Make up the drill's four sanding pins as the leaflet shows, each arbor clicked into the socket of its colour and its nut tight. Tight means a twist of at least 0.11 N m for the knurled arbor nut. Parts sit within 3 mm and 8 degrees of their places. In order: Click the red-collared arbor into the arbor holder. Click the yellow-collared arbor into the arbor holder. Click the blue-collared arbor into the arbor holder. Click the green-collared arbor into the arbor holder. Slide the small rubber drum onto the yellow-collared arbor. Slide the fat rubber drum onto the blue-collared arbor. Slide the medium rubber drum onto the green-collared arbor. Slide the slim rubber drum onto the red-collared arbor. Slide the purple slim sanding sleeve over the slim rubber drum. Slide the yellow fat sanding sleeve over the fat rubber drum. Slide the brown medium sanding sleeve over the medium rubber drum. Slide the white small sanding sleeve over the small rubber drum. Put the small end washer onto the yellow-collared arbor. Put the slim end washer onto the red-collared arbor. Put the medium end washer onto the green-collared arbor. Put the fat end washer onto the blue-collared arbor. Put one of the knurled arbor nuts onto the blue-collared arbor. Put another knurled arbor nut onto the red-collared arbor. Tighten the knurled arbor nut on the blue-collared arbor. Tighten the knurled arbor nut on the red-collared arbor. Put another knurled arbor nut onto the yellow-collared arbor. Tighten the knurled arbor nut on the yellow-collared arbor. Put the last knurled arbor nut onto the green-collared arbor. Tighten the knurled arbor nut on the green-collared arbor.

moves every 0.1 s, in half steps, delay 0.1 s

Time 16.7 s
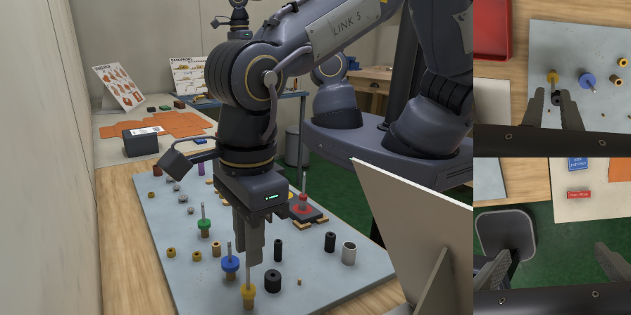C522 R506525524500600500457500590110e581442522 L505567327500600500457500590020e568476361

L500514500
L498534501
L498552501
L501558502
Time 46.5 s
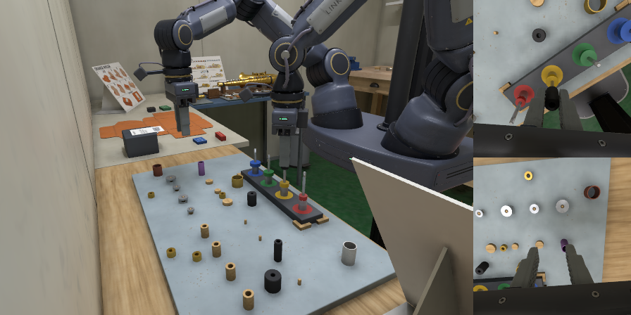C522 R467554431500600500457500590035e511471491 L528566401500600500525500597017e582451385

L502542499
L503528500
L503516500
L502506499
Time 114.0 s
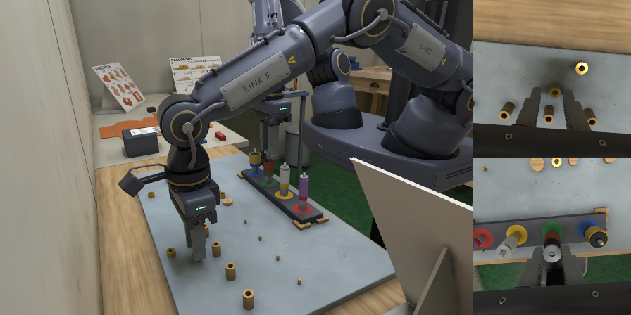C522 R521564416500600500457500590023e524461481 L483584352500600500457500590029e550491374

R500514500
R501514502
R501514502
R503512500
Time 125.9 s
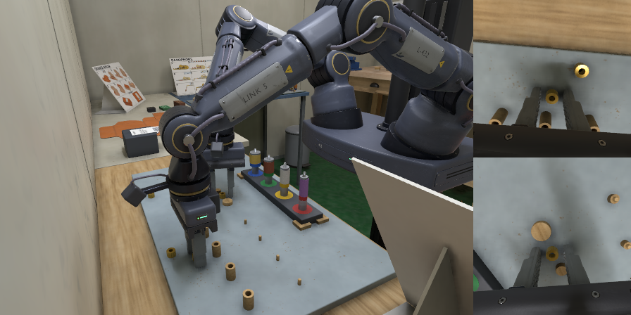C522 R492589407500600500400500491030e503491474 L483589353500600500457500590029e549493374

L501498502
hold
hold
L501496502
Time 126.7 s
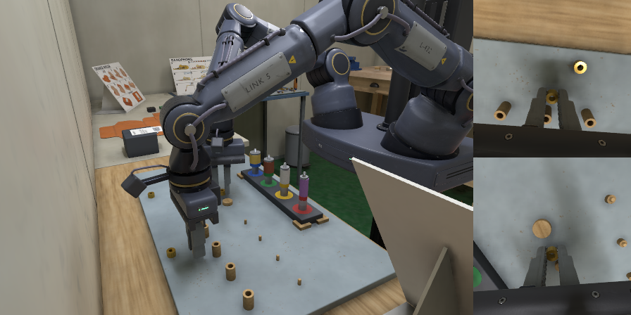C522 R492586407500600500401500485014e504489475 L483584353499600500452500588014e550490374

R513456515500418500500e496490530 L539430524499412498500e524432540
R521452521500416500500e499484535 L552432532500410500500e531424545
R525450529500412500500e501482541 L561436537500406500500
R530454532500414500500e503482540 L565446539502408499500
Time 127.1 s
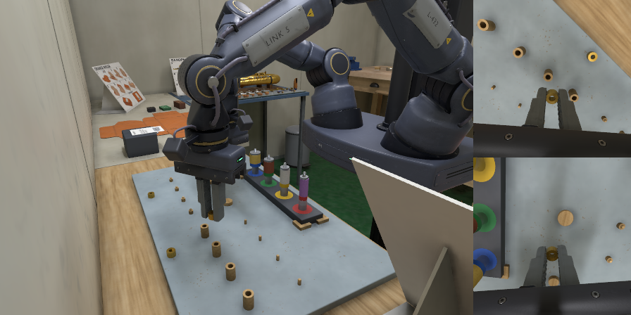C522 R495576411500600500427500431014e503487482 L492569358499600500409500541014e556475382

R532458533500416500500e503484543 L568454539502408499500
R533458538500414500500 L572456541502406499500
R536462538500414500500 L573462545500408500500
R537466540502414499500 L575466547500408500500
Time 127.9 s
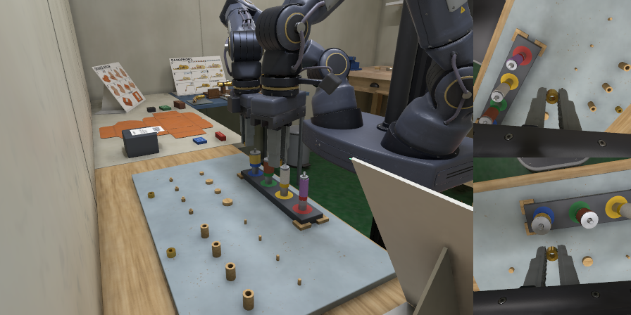C522 R509561427500600500546500411014e505480501 L523554377499600500443500418014e579450404

R524502524502416499500 L564510537499410498500
R517510520502414499500 L552522529500408500500
R511516509500414500500 L531530518500408500500e484516561
R505516503500420500500 L515530508500414500500e460534577
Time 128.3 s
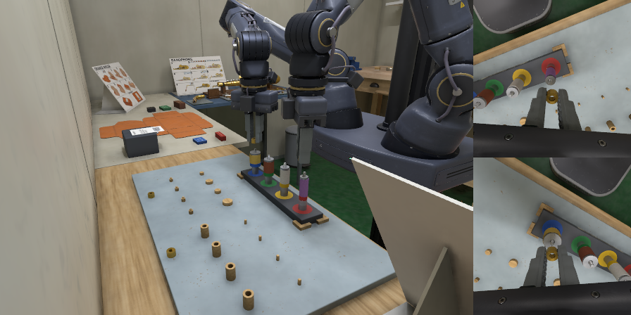C522 R513562432500600500590500456014e504482506 L535557385499600500508500400014e586447415

R503512500500448500500 L504518502500446500500e466530559
L502504499500482500500
hold
L503500500500500500500
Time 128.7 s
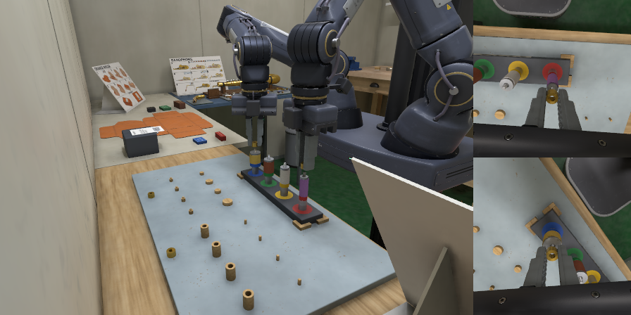C522 R513564432500600500599500485014e502486507 L536561385500600500540500408014e580452426

R503498500500500500500
R501500502
R501504502 L502504499
R503510500 L502510499
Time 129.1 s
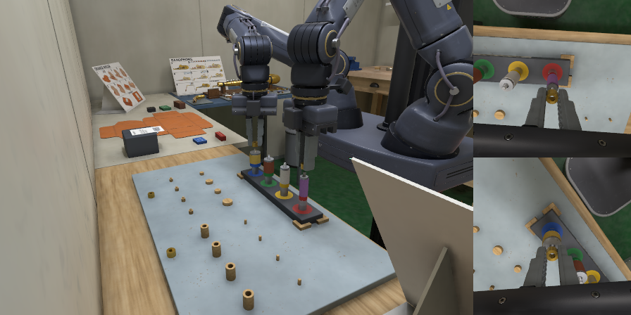C522 R513565432500600500599500485014e502486507 L536561385500600500540500408014e580452426

R503512500 L502512499
R503510500 L502512499
R500510500 L503510500
R502510499 L503510500
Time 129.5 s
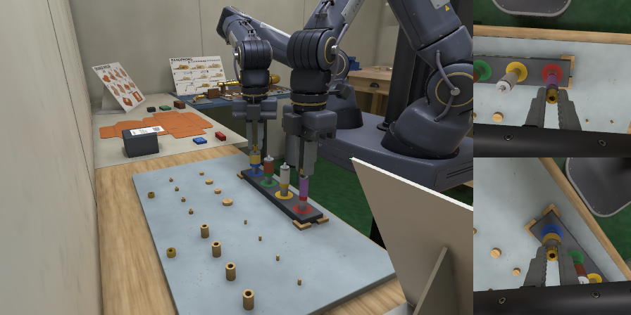C522 R514567432500600500599500485014e502487507 L536564385500600500540500408014e578453426

R502506499
hold
hold
R503502500500546500500e502496499 L501502502500546500500
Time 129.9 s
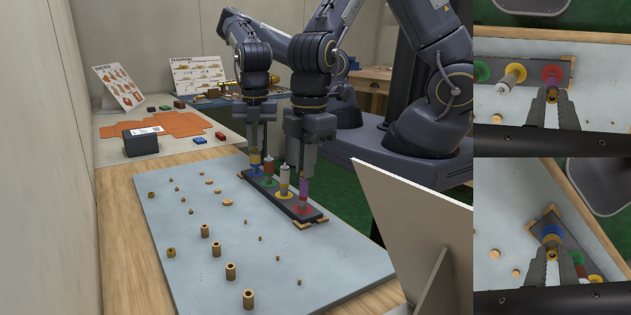C522 R514568432500600500599500485014e501488506 L536565385500600500540500408014e578453425

R502502499500592500500 L501502502500592500500
R502500499500610500500 L503502500500610500500
R502500499500612500500e513474494 L503502500500612500500
R500500500501612502500 L501502502502612499500
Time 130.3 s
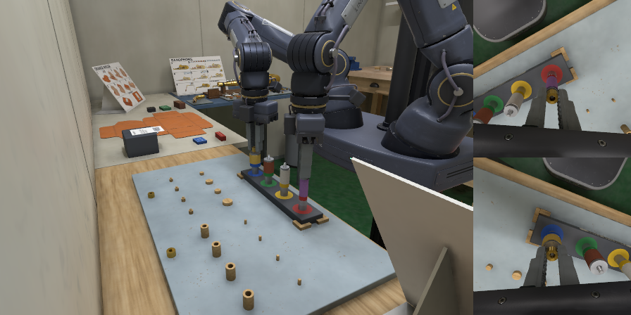C522 R514568432500600500571500429014e503484505 L536565385500600499477499403014e580450418

R500500500501612502500 L501502502502612499500
R500500500498612501500e516472491 L501502502500612500500
R500500500498614501500 L501502502501616502500
R500500500501612502500 L501502502500614500500
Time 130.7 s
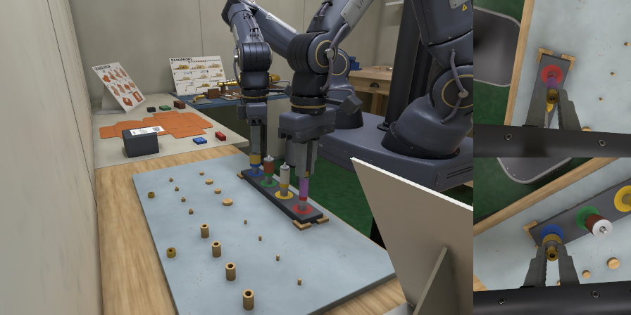C522 R514568432500600499495499400014e506478504 L536565385500600499413499451014e583448407

R500500500501612502500e517474486 L503502500500612500500
R500500500500612500500 L503502500500612500500
R500500500500614500500 L501502502502614499500
R501500502501614502500 L501502502500616500500
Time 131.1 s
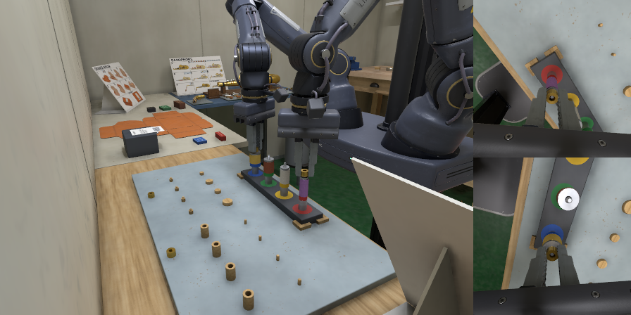C522 R514568432500600500423500436014e510472501 L536565385499600499405500531014e586447397

R501500502501612502500e519476486 L503502500500614500500
R501500502500610500500 L503502500500612500500
R501500502500610500500 L503502500500612500500
R501500502500610500500 L503502500500612500500
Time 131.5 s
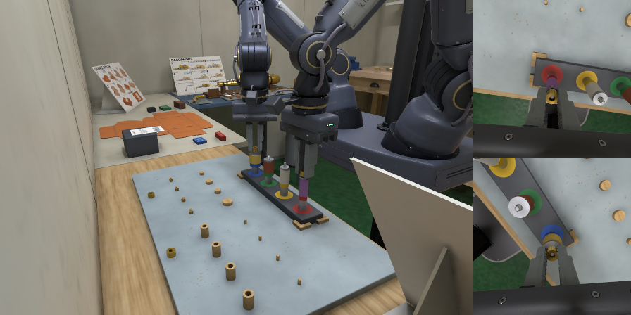C522 R513568432500600500401500514014e515467498 L536565385499600500459500591014e588447388

R501500502500614500500e520480483 L503502500500614500500
R501500502500614500500 L503502500499616498500
R501500502501610502500 L503502500499612498500
R501500502501612502500 L503502500500614500500
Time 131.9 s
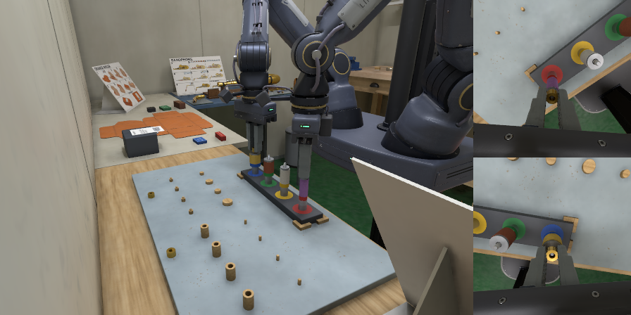C522 R513568432500600500443500582014e520462494 L536565385500600500540500592014e590449381

R501500502500614500500e520486483 L503502500500614500500
R503500500500612500500 L503502500500614500500
R503500500500614500500 L503502500500616500500
R503500500500614500500 L503502500500614500500
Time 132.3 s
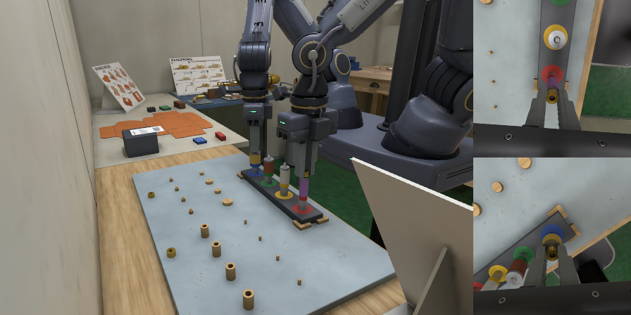C522 R513568432500600500523500597014e525458490 L536565385500600500594500533014e591451375

R503500500500612500500 L503502500498614501500
R503500500500610500500e520488480 L501502502500612500500
R503500500500610500500 L501502502500612500500
R502500499500612500500 L501502502500614500500
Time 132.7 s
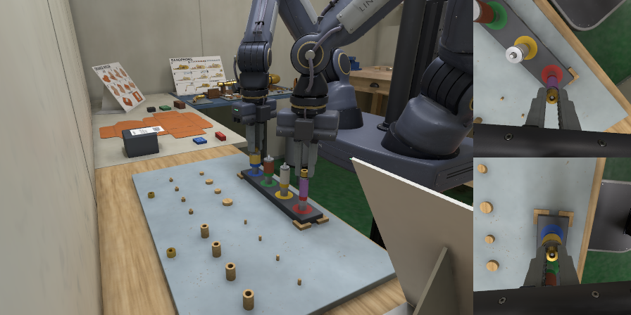C522 R513568432500600500587500548014e530455485 L536565385500600500588500453014e592454369

R502500499500612500500 L503502500500614500500
R502500499500606500500e544484456 L503502500500608500500
R503502500500598500500e563482438 L501502502500602500500
R502502499501582502500e569488430 L501502502500584500500
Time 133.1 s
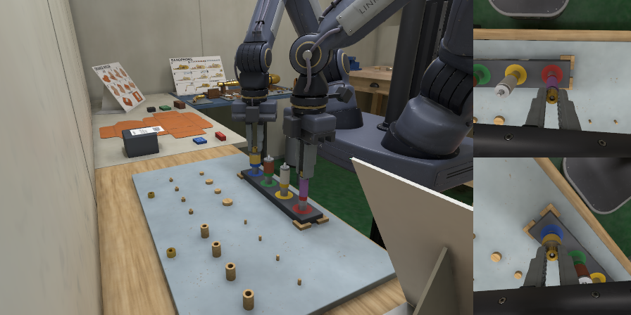C522 R514568432501600500595499470014e537452479 L536565385500600499526500404014e593456363

R502500499501558502500e560496438 L501502502500560500500
R502500499501546502500e555500442 L501502502500548500500
R502500499498542501500e554506443 L501502502500544500500
R502500499498542501500e555510442 L503504503500544500500e501520473
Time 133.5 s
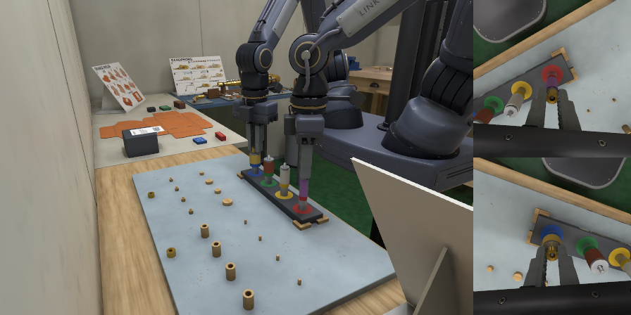C522 R514568432500600500573500432014e551450466 L536565385500600500482500402014e593458360

R500500500501532502500e542512453 L501502502500534500500e503532458
hold
L501502502500504500500
hold
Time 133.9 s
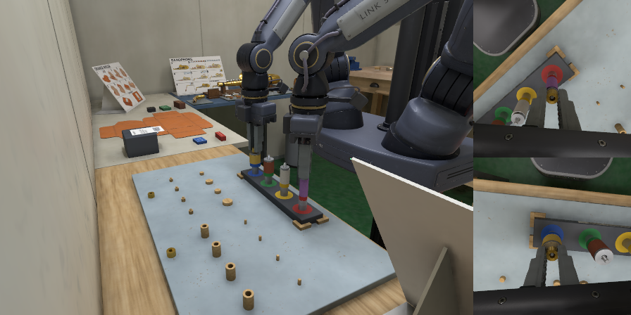C522 R514568432500600501559500419014e559451458 L536565385500600500464500407014e594463354

hold
R500500500498498501511 L501502502500500500511
hold
hold
hold
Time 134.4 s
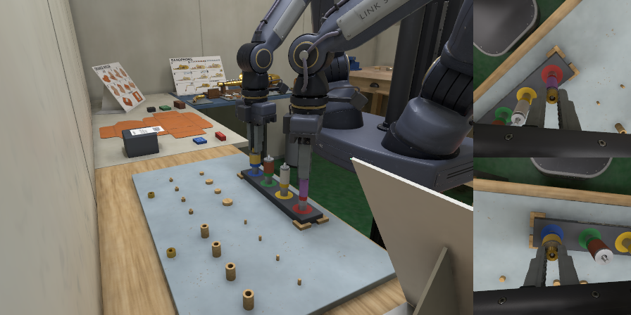C522 R513568432500600500559500419018e559451458 L536565385500600500464500407014e594463354

hold
hold
R501498502500476500500e505504490 L501498502500476500500
R501498502500432500500e505504490 L501498502500432500500
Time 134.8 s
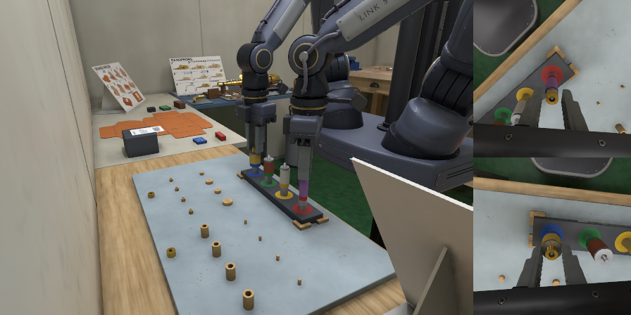C522 R513568432500600500561500421025e559451458 L536565385500600500465500406025e593463354

R503500500500398500500 L501498502500400500500
R503500503500388500500 L501498502500388500500
R500498503500388500500 L501498502500388500500
R501498502500386500500 L501498502498386501500
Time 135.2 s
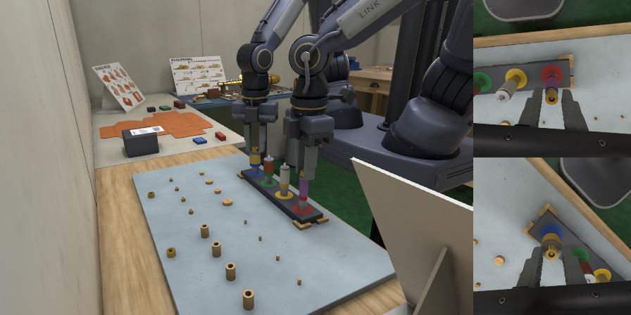C522 R514569432500600500598500481025e557451460 L536565385500600500536500407025e593460358

R501498502500388500500 L501498502498386501500
R501498502500390500500 L501498502500390500500
R501500502500390500500 L501500502500390500500
R501500502500388500500 L501500502500388500500
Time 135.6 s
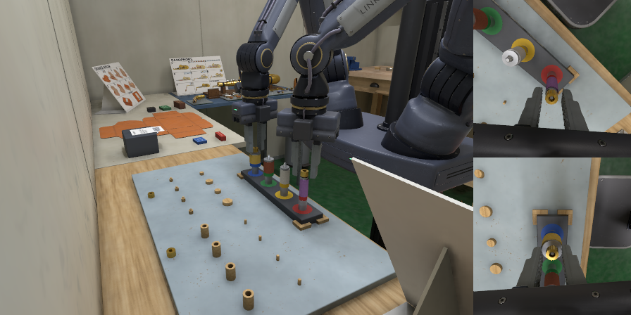C522 R514568432500600500580500561025e550450467 L536565385500600500593500464025e593456364

R501498502500390500500 L501498502500390500500
R501498502500390500500 L501498502500390500500
R501500502500390500500 L501498502500388500500
R501500502502390499500 L501498502500388500500
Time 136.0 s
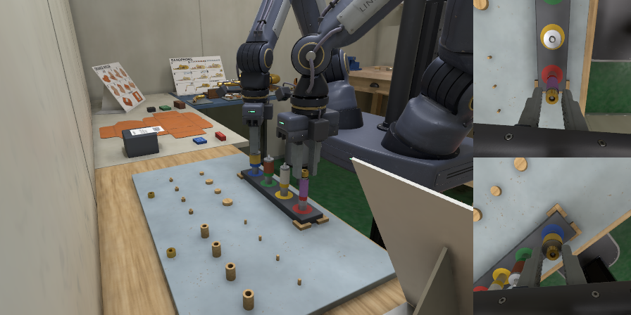C522 R514568432500600500509500600025e543450474 L536565385500600500589501545025e592453370

R501498502502388499500 L501498502500390500500
R501498502500390500500 L501500502500390500500
R501500502500388500500 L503500500500386500500
R503500503500388500500 L501498502500388500500
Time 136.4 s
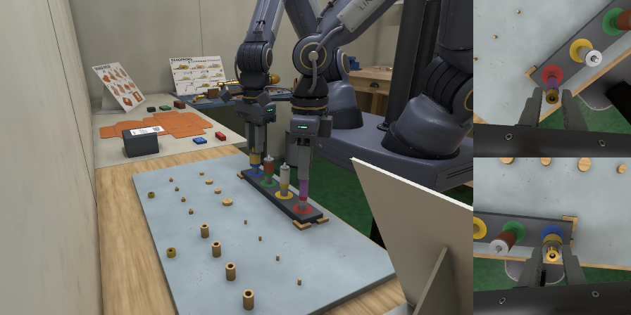C522 R513568432500600500433500574025e537452480 L536565385500600500527500596025e591451375

R501498502500388500500 L501498502500390500500
R501498502500388500500 L501500502500388500500
R503500500500388500500 L503500500500386500500
R503500500500390500500 L501498502500388500500
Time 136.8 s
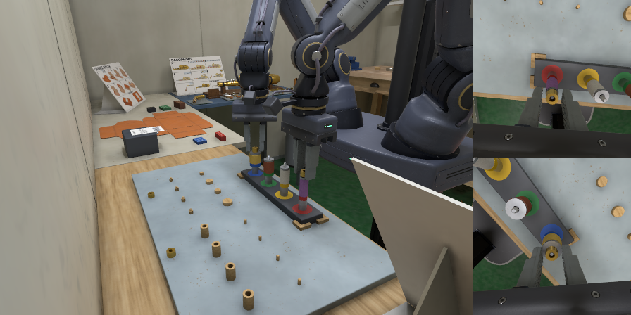C522 R513568432500600500400500500025e531454485 L536565385500600500447500585025e589449381

R501500502500388500500 L501498502500388500500
R501498502500388500500 L501498502500390500500
R501498502500388500500 L503500500500390500500
R501500502500388500500 L503500500500388500500
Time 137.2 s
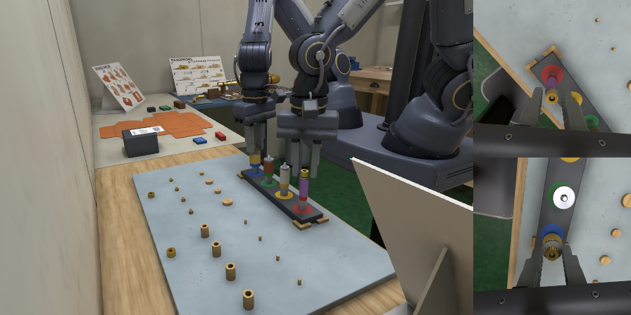C522 R514568432500600500432500426025e526457489 L536565385500600500402500519025e588448389

R500500500500388500500 L501498502498388501500
R502498499500388500500 L501498502498386501500
R503498500500388500500 L503500500500388500500e490500535
R501500502500388500500 L503500500501388502500
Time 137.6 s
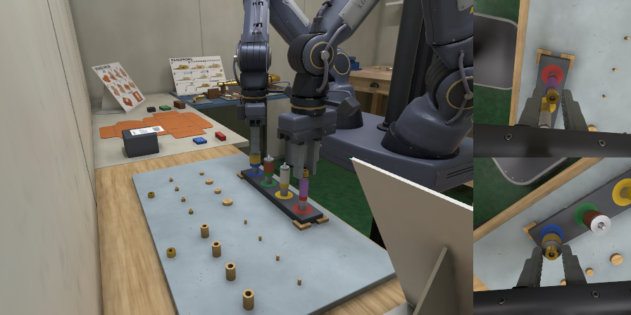C522 R513568432500600500508500400025e521461493 L536565385500600500420500439025e586447397

R503500500500388500500 L501498502500388500500
R503500500500386500500e469532522 L501498502500388500500
R501498502500390500500 L500500500500390500500
R501500502500390500500 L503500500500388500500e473520585
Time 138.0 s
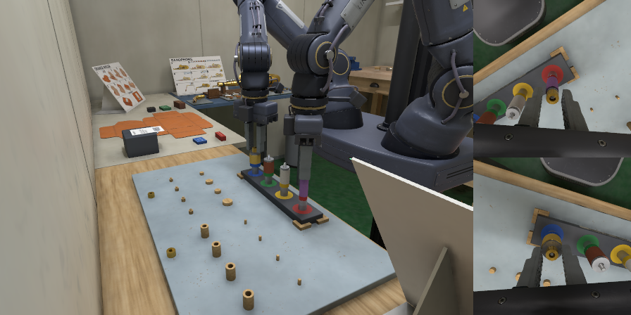C522 R513568432500600500580500439025e515467497 L536565385500600500491500400025e584448406

R502498499500412500500 L503498500500414500500e472524590
R503500500500456500500 L501496502498458501500
R502498499500488500500
L502500499
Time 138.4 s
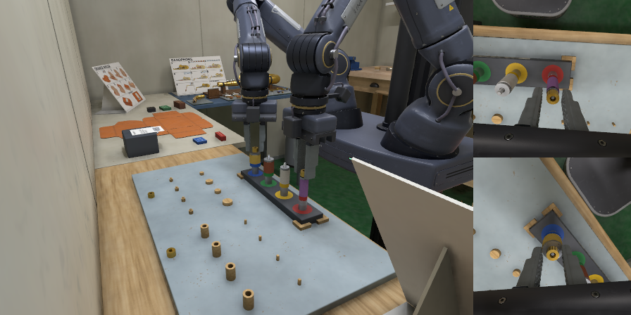C522 R513568432500600500599500485025e512471500 L536565385500600500540500408025e579451420

hold
R501500502500502500475 L501500502500500500475
hold
R503498500 L503498500
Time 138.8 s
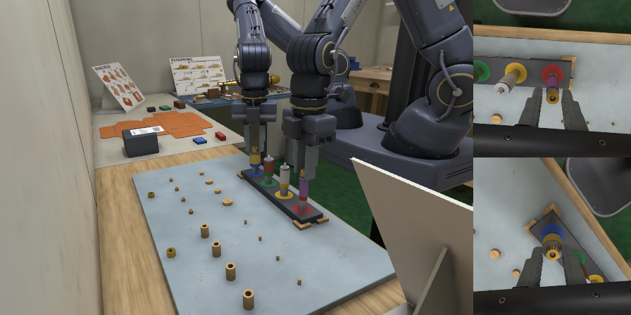C522 R513568432500600500599500485025e511471500 L536565385500600500540500408025e579451420

hold
hold
hold
R500498500498524501500 L501498502500526500500e497502503
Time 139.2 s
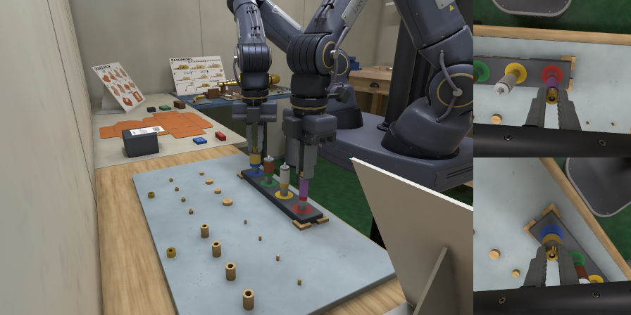C522 R514568432500600500599500485014e511471500 L536565385500600500540500408014e579451420

R503498500498568501500 L503498500500570500500e502496487
R503498500500600500500 L503498500500600500500
R502498499500612500500 L503500500500610500500
R502498499500612500500 L503500500500612500500e518486435
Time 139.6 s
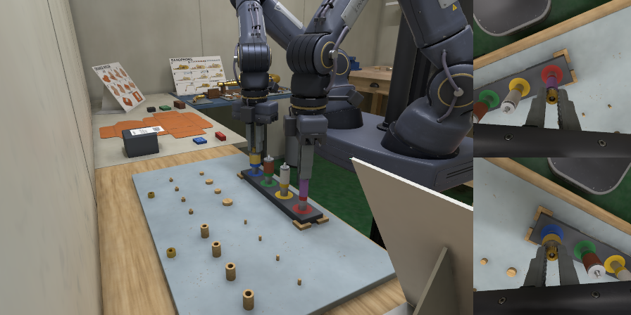C522 R514568432500600500578500437014e514468498 L536565385500600500488500401014e580450417

R503498500500612500500 L503500500500612500500
R503498500501614502500 L503500500500614500500
R501498502501612502500 L501500502500612500500
R501498502500612500500 L501500502500612500500
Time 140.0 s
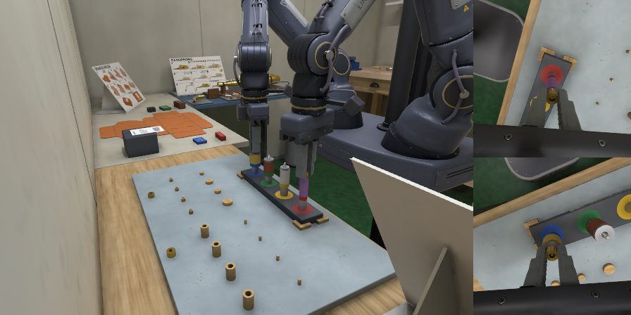C522 R514569432500600500506500400014e519463495 L536565385499600499418499443014e584447405

R501498502500614500500 L501500502500612500500
R501498502501612502500 L503500500500610500500
R503498500501610502500 L503500500500610500500
R501498502500612500500 L503500500500612500500
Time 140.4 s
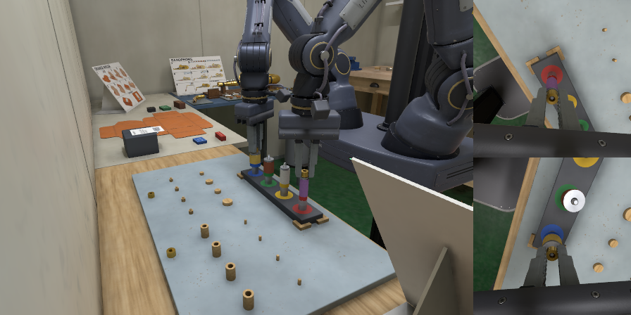C522 R514569432500600500429500429014e524459491 L536565385499600500402499522014e586447395

R501498502500610500500 L503500500500610500500
R501498502500612500500 L503500500500612500500
R501498502500614500500 L503500500499612498500
R501498502500612500500e520490480 L503500500499612498500
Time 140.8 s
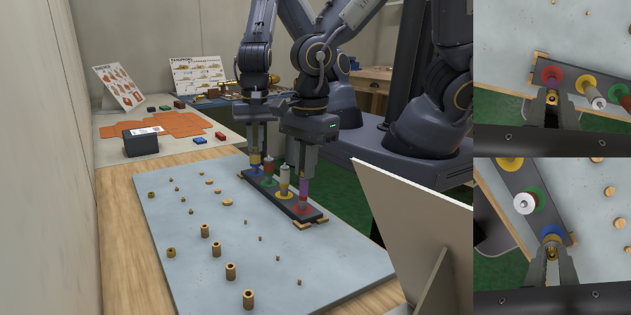C522 R514569432500600500400500503014e529455486 L536565385499600500450500587014e588448387

R503498500501612502500 L503500500500614500500
R503498500500612500500 L503500500500612500500
R503498500500614500500 L503500500500612500500
R503498500500610500500 L503500500500610500500
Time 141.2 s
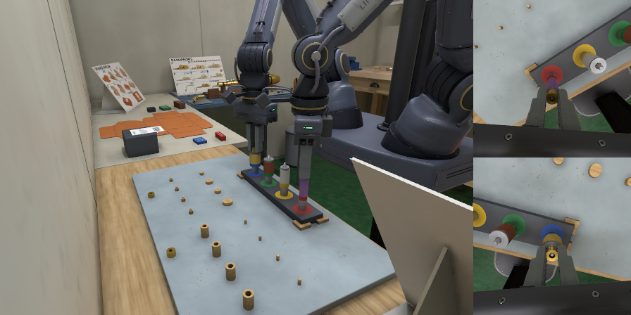C522 R513569432500600500436500577014e534453482 L536565385500600500531500595014e590450379

R503498500500610500500 L503500500498610501500
R503498500500612500500 L503500500498612501500
R503498500500610500500 L503500500500610500500
R503498500500612500500 L503500500500612500500
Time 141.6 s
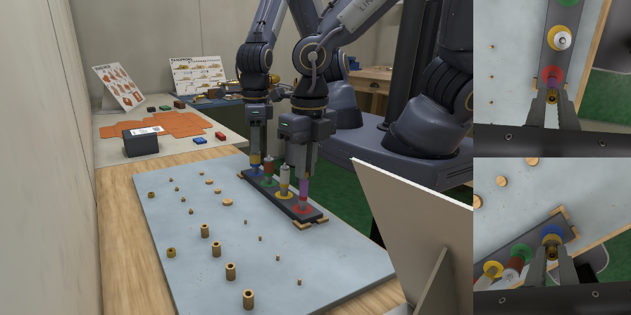C522 R513569432500600500513500599014e540451476 L536565385499600500591500542014e591452373

R503498500500612500500 L503500500500612500500
R503498500500612500500 L503500500500612500500
R503498500500614500500 L503500500500614500500
R503498500500610500500 L503500500498612501500
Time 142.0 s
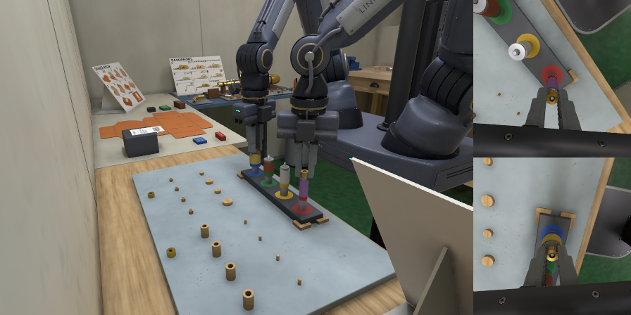C522 R513569432500600500582500557014e547450470 L536565385500600500592500461014e592454367

R503498500500612500500 L503500500500612500500
R503498500500612500500e528504468 L503500500500612500500
R502498499500612500500 L501500502500612500500
R502498499500600500500 L501500502500600500500
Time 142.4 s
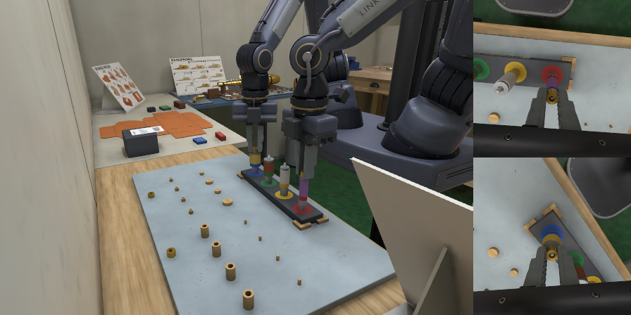C522 R514569432500600500597500477014e554450463 L536565385500600500533500405014e593457362

R502498499500576500500 L501500502500576500500
R503500500500560500500e529512467 L501500502500562500500
R503500500500554500500e540518455 L501500502500556500500
R502498499500542500500 L503500500500542500500e502526469
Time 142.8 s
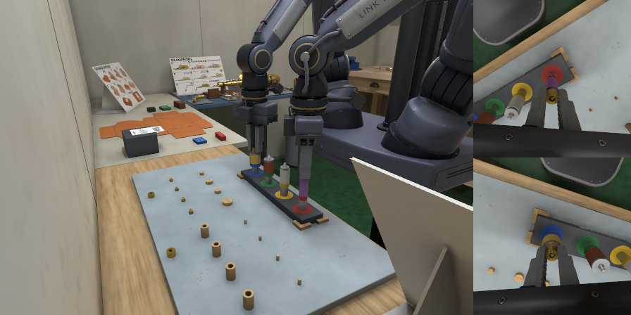C522 R514569432500600500571500429014e560452456 L536565385500600500478500403014e593460358

R502498499500522500500e517510480 L501500502500522500500
hold
hold
hold
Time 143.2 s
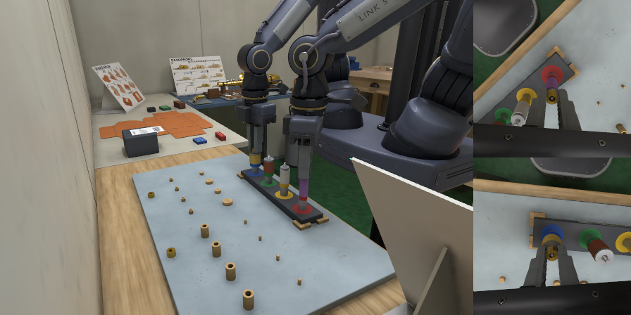C522 R514569432500600500559500419014e565454451 L536565385500600500463500407014e593463354

hold
R502498499500498500511 L501500502500500500511
hold
hold
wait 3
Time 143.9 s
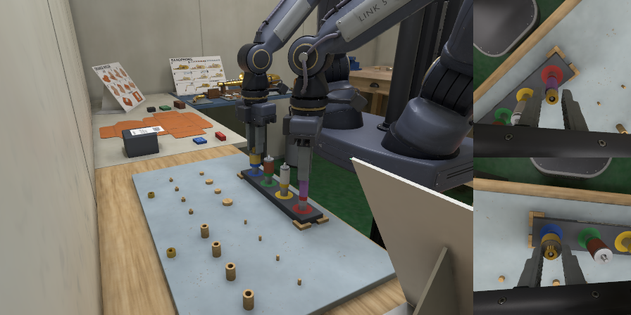C522 R514569432500600500559500419025e565454451 L536566385500600500463500407025e593463354

R501500504500476500500e500502497 L501498502500476500500
R501500504500434500500 L501498502500434500500
R501500504500404500500e476488524 L501498502500404500500
R500500503500396500500 L501498502498396501500
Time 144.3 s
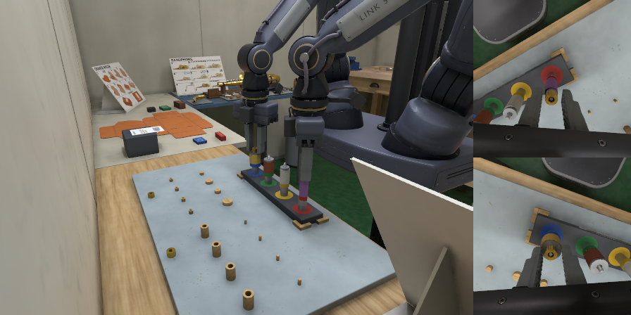C522 R514569432500600500581500442025e564454452 L536566384500600500494500400025e593462355

R501498502500392500500 L501498502498394501500
R501498502500394500500 L503498503500394500500
R501498502500396500500 L501498502500394500500
R501500502499394498500 L500498500500392500500
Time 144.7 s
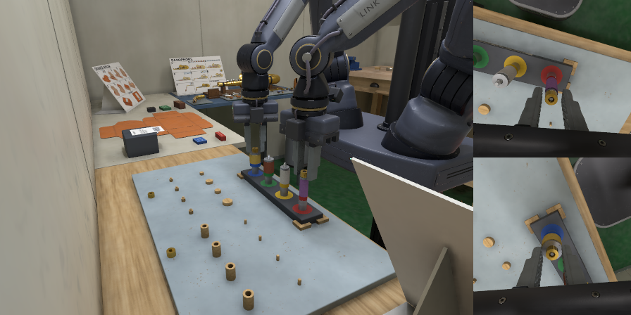C522 R514569432500600501599500516025e558451459 L536566385500600500566500425025e593458361

R501498502499392498500 L500498503500392500500
R501498502500394500500 L500498503500394500500
R501498502500394500500 L501498502500394500500
R501500502500394500500 L503498500500394500500
